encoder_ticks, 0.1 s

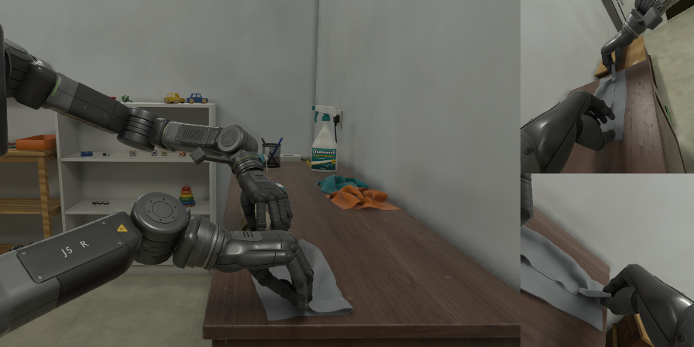R joints 36 29 -52 99 -11 -50 61, 593 -112 830, 52 6 -85, 84 10 53, 0, tips 14 43 124, 21 50 126, 5 47 126, -12 47 122, -28 49 109. L joints 60 39 -65 82 94 -46 -35, 549 109 834, 5 -22 -98, -47 86 -21, 17, tips 12 -30 124, 25 -61 127, 4 -64 126, -12 -62 122, -28 -63 109. Torso joints 278. Base. Camera 519 -664 1108, 4 98 -18, 100 -3 1
2462,2383,1454,3170,1921,1477,2736,0,14,43,124,21,50,126,5,47,126,-12,47,122,-28,49,109,2727,2496,1305,2985,3113,1523,1648,17,12,-30,124,25,-61,127,4,-64,126,-12,-62,122,-28,-63,109,278,0,0,2048

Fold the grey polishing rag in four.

2462,2383,1454,3170,1920,1477,2737,0,18,64,115,20,37,120,5,42,123,-12,48,122,-28,49,109,2710,2525,1286,3057,3016,1627,1792,28,13,-25,124,24,-68,126,4,-68,126,-12,-67,122,-27,-70,109,278,0,0,2048
